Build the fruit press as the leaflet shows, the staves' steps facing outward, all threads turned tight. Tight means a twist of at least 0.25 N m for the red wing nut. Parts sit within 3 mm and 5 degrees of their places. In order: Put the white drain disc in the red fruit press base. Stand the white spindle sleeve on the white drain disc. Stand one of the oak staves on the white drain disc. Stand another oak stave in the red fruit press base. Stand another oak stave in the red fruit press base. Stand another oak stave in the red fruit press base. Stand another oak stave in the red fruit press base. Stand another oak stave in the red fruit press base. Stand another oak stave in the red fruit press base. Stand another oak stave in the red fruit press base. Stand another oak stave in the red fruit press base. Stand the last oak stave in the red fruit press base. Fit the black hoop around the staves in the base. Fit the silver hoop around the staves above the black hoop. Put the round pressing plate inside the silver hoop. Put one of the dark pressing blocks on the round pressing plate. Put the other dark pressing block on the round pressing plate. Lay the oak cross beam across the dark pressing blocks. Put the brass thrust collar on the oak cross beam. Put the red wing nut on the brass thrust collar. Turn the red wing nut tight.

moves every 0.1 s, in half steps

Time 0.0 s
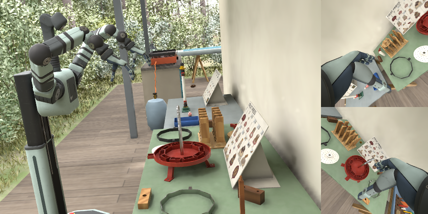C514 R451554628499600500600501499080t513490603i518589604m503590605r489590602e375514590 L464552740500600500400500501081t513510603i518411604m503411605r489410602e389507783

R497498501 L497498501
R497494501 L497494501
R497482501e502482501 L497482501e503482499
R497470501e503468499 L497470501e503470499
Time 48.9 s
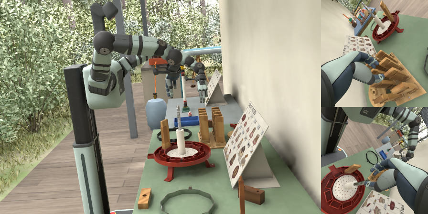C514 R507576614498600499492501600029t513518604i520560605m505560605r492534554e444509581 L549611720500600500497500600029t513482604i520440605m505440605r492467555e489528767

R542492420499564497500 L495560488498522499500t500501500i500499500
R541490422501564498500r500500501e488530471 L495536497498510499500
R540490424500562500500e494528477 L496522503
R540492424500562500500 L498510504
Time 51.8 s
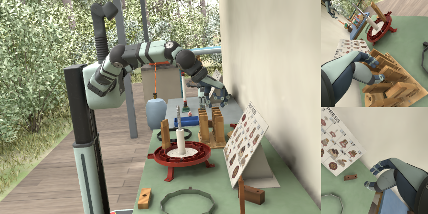C514 R546574544500600501600500496030t513518604i520560605m505561605r492534556e459523578 L548619720500600499504501600030t513482604i520440605m505439605r492466556e493535764

L496528503501502498500t500496500i500504500m500504500
L498532504t500495500
L499526502t500495500i500504500m500504500
L497516501t500496500i500504500m500504500
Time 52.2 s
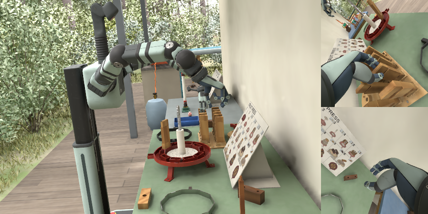C514 R546574544500600501600500496030t513518604i520560605m505561605r492534556e459523578 L549626720500600500505500600021t513477604i520444605m505443605r492466556e495539763

Lt500496500i500504500m500504500
Lt500496500i500505500m500504500
Lt500496500i500505500m500505500
Lt499496500i500505500m500505500
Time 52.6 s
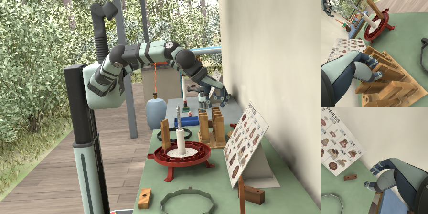C514 R546574544500600501600500496030t513518604i520560605m505561605r492534556e459523578 L548626720501600500505500600011t513473604i520449605m505449605r492466556e495539763

Lt499496500i500505500m500505500
Lt500501500i499500500m500505500
Lt501494498i499502499m500502499r500500499
Lt501486495i499505497m500504497r500500497
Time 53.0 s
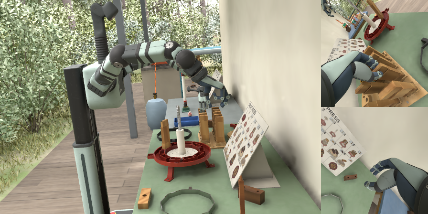C514 R546574544500600501600500496030t513518604i520560605m505561605r492534556e459523578 L548626720501600500505500600009t513473605i520451605m505451605r492466555e495539763

Lt502481493i499508497m500506496
hold
Lr500500498
L496494503t501484494i498508497r500500498
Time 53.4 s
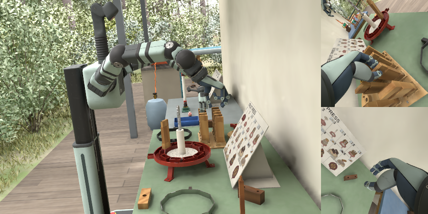C514 R546574544500600501600500496030t513518604i520560605m505561605r492534556e459523578 L548626720500600500505500600007t513471604i520451605m506451605r492466552e495539763

L497480501r500500498
L497460501
L495434502497498501500t502484494r500500498e486470515
L488412501496496503500
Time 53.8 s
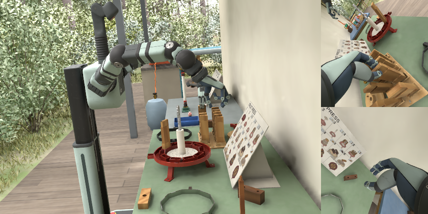C514 R546574544500600501600500496030t513518604i520560605m505561605r492534556e459523578 L548618720500600499504501600007t513471604i519451605m506451605r492466551e493534765

L470404498494494504500
L449410495491492504500r500499498
L422436490490490506500
L402464486489490508500
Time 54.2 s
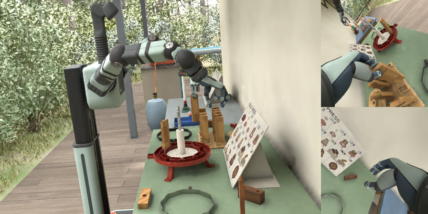C514 R546574544500600501600500496030t513518604i520560605m505561605r492534556e459523578 L535600718497600493497507600007t513471604i519451605m506451605r492465548e483522773

L390484483487490507500
L386492477485490508500m499507496r500499499e449494557
L391494459485488508500e461504546
L403494438486488506500e478506525
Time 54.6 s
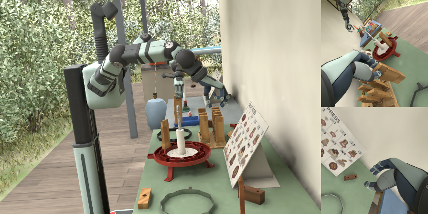C514 R546574545500600501600500496030t513518604i520560605m505561605r492534556e459523578 L511598710493598482488517598007t513471604i519451605m506451604r492464547e471519785

L430494416486488506500
L457494398486488506500
L487496388486488506500
L506496386486490506500
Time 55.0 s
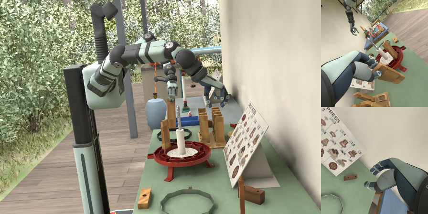C514 R546574544500600501600500496030t513518604i520560605m505561605r492534556e459523578 L504597687490595471478526594007t513471604i519451605m506451604r492464547e477520779

L514496388487492504500
L515498394488492501500
L513506412491492500500
L509514433493494501500
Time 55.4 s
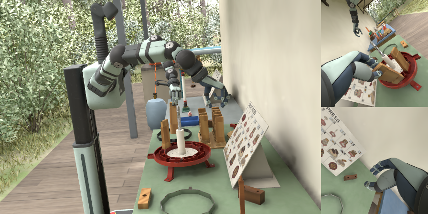C514 R546574544500600501600500496030t513518604i520560605m505561605r492534556e459523578 L507598665490593464473532591007t513471604i519451605m506451604r492464547e488522762

L510524454
L509530469
L505524480
L502514487
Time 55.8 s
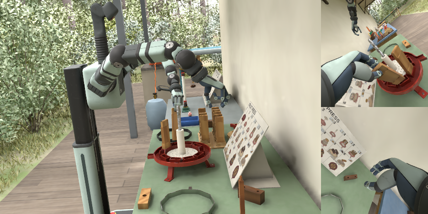C514 R547574544500600501600500496030t513518604i520560605m505561605r492534556e459523578 L509604658490592463472533590007t513471604i519451605m506451604r492464547e493527754

L498506495
hold
hold
hold
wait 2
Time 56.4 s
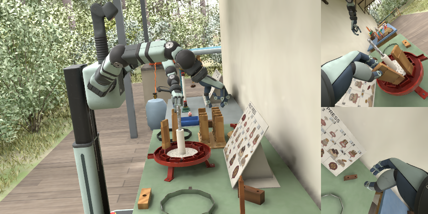C514 R546574544500600501600500496030t513518604i520560605m505561605r492534556e459523578 L509604658490592463472533590007t513471604i519451605m506451604r492464547e493528753

L489502495498502499500
L479504487498504499500
L482506491
L492506498
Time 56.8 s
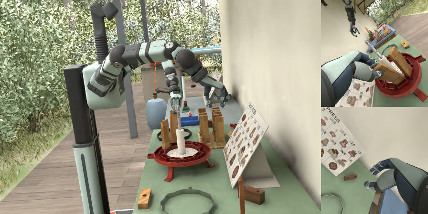C514 R546574544500600501600500496030t513518604i520560605m505561605r492534556e459523578 L507605656490592463474534590007t513471604i519451605m506451604r492464547e494529752

L498506504
L501506507
L506504514e504512511
L512502517502500501500
